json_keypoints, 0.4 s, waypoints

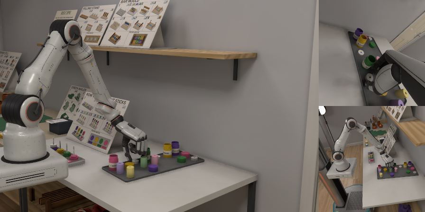R 602 101 28, 0 -1 -100, 73 -68 0, 16, tips 21 40 176, 22 92 178, 9 62 105, -14 58 93, -30 56 84. Base. Camera -337 -1416 626, 57 80 -19, 82 -58 1
{"arm": {"points": [601.5, 102.1, 148.0, 588.6, 113.6, 27.9, 614.6, 89.4, 28.1], "thumb": [21.5, 40.1, 176.3], "index": [21.8, 91.9, 177.9], "middle": [9.2, 62.1, 104.9], "ring": [-13.8, 57.6, 92.9], "little": [-30.2, 55.5, 84.2]}, "base": [0.0, 0.0, 0.000]}

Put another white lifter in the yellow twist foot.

{"arm": {"points": [570.4, 140.9, 198.9, 557.7, 151.5, 78.9, 582.2, 129.2, 78.9], "thumb": [22.0, 41.0, 176.6], "index": [21.7, 90.9, 177.5], "middle": [9.2, 61.9, 103.6], "ring": [-13.8, 57.6, 92.7], "little": [-29.5, 55.5, 82.6]}, "base": [0.5, -0.2, 0.000]}
